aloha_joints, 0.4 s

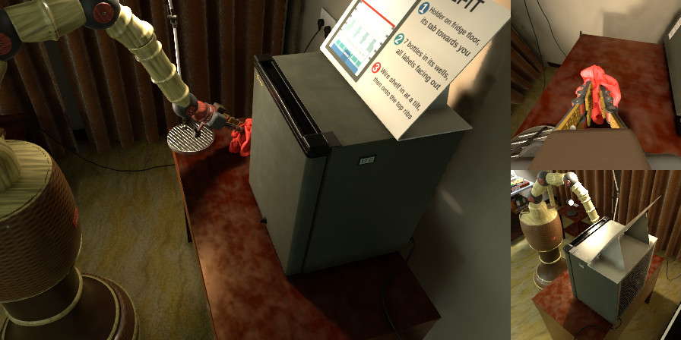R joints -26 38 36 80 2 -25 -1, 744 346 850, 69 32 -65, 42 -91 0, 13. Torso joints 266. Base. Camera 561 -840 1780, 15 71 -69, 98 -17 5
[-0.457, 0.669, 0.637, 1.403, 0.041, -0.440, -0.022, 0.10, 0.266, 0.000, 0.000, 0.000]

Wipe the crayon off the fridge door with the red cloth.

[-0.454, 0.772, 0.637, 1.321, 0.025, -0.464, -0.014, 0.06, 0.266, 0.000, 0.000, 0.000]
